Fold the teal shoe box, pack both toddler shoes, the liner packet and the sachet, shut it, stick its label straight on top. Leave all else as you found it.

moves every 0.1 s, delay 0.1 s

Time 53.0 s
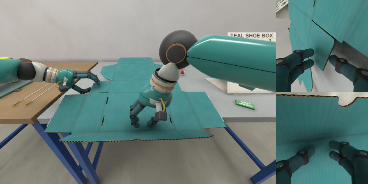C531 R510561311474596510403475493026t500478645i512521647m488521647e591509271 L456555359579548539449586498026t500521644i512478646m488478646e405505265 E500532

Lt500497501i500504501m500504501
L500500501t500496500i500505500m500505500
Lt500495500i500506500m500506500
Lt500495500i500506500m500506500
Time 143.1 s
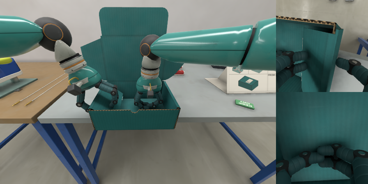C531 R515566334499600502400499498000t500495624i512501625m488501626e569498283 L477555320534594501406534492049t500533634i512468634m488466634e402497268 E500532

L498511506500501513500t500499499i500501499m500503499
L499508505500501509500t500499499i500502499m500503499
L499505504499500504500t500499499i500502499m500502499
Lt500499499i500501499m500502499
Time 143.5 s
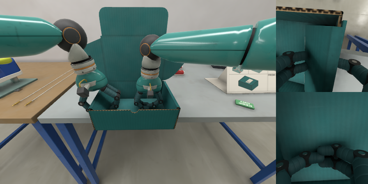C531 R515566334499600502400499498000t500495624i512501625m488501626e569498283 L476558322517598501402517494046t500532633i512469632m488468633e408496273 E500532

L500502502i500501499m500502499
L500501502500500500500t500500499i500501499m500502499
Lt500500499m500502498
Lt500499498i500502499m500503498
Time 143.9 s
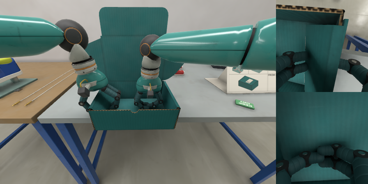C531 R515566334499600502400499498000t500495624i512501625m488501626e569498283 L476558322517599501402517494045t500531631i512470631m488469632e409495273 E500532

L500501502i500502498m500503498
Lt500497497i500504498m500505498
L500502502i500504499m500505499
L500504502t500498499
Li500503500
Lt500498500m500504499
